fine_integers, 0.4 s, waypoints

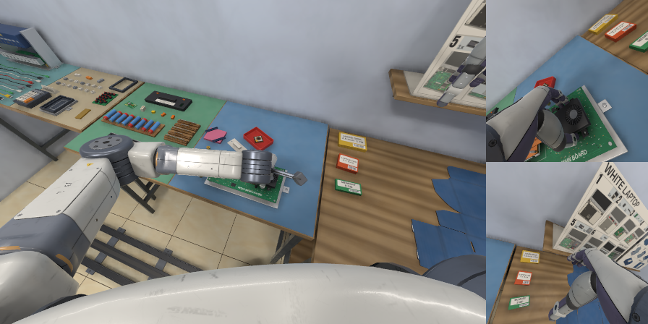R 410 -450 366, 0 0 -100, 62 -79 0, 96, tips 15 -12 123, 21 106 124, 4 106 125, -13 107 122, -28 104 102. L 431 -114 44, -1 -1 -100, -91 42 0, 54, tips 13 -11 124, 24 -79 125, 6 -80 125, -10 -43 56, -22 -41 51. Base. Head -5 54. Camera 123 -7 564, 59 -5 -81, -9 -100 0
41027,-44985,36629,-29679,-10266,-20,9600,1497,-1203,12307,2110,10564,12424,396,10633,12533,-1254,10668,12163,-2812,10437,10222,43095,-11370,4370,16911,-26329,61,5372,1335,-1073,12378,2351,-7918,12520,614,-7972,12461,-1012,-4273,5596,-2184,-4149,5070,0,0,0,-885,9408

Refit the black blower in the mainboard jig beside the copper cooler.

41016,-44984,36616,-29680,-10266,-23,9600,1492,-1200,12307,2112,10562,12425,393,10631,12533,-1256,10666,12164,-2813,10435,10223,43092,-11369,4069,16906,-26333,71,3923,1532,-3067,12079,2301,-6911,12370,614,-7017,12261,-1059,-4224,5654,-2145,-4150,5068,-1,-5,-2,-885,9408
